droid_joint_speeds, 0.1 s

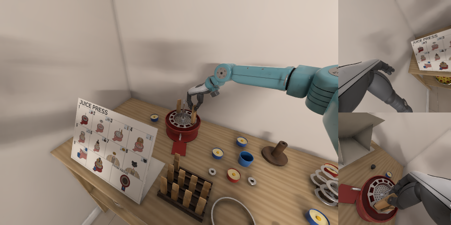R joints 107 53 -113 76 111 -43 -17, 600 -329 1048, 0 0 -100, 85 53 0, 3, tips 15 38 124, 21 57 125, 4 56 125. L joints 82 69 -30 111 79 -107 31, 430 387 1268, 0 0 -100, -100 0 0, 96, tips 15 12 123, 21 -106 124, 4 -106 125. Torso joints 359. Base. Head -20 37. Camera 133 -30 1429, 75 -27 -60, -34 -94 0

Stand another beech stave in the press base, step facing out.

[-0.06, -0.01, 0.01, -0.02, 0.02, 0.03, -0.07, 1.00, 0.000, 0.000, 0.000, 0.000, 0.000, 0.000, 0.000, 0.000, 0.000, 0.00, 0.00, 0.00, 0.00, 0.00, 0.01, -0.01, 0.00, 0.000, 0.000, 0.000, 0.000, 0.000, 0.000, 0.000, 0.000, 0.000, 0.000, 0.000, 0.000, 0.00, 0.00, 0.00]
